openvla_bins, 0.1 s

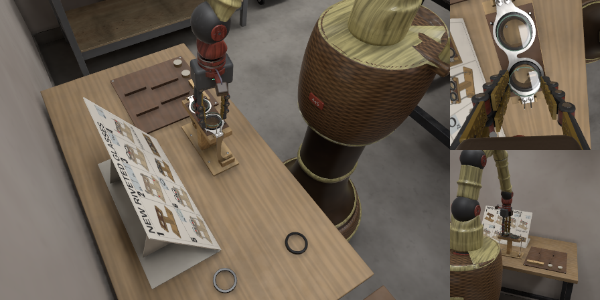R -34 -95 921, -2 60 80, 94 -26 21, 48. Base. Camera 858, 1 -60 -80

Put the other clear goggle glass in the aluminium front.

128 128 129 128 128 128 88 128 128 128
